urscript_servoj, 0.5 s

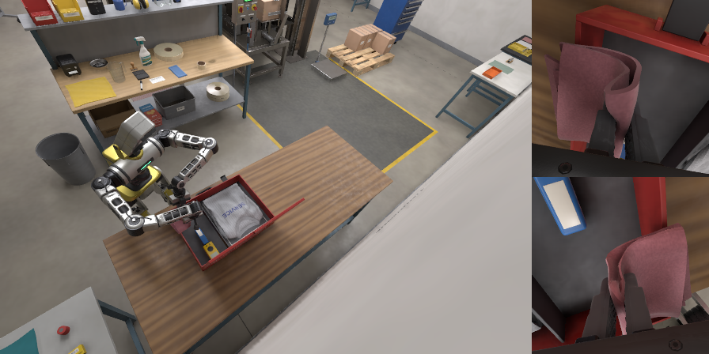R joints 91 17 -97 77 -74 97 84, 436 -71 126, -32 -7 -95, -38 -90 20, 10. L joints 98 19 -104 118 -101 62 -99, 353 -37 126, 17 -28 -95, 38 90 -20, 10. Torso joints 419. Base. Camera 999 -505 1512, -19 57 -80, 87 48 13
servoj([1.5847, 0.3041, -1.6901, 1.3481, -1.2916, 1.6891, 1.4650]) # right
rq_move(232) # right
servoj([1.7160, 0.3374, -1.8116, 2.0570, -1.7664, 1.0817, -1.7273]) # left
rq_move(231) # left
set_torso([0.419])
set_base([0.000, 0.000, 0.0000])

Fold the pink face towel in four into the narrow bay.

servoj([1.5446, 0.1188, -1.7340, 1.1203, -1.3141, 1.7296, 1.4318]) # right
rq_move(241) # right
servoj([1.6455, 0.4892, -1.8512, 2.0772, -1.8043, 0.9753, -1.8422]) # left
rq_move(242) # left
set_base([0.000, 0.000, -0.0001])
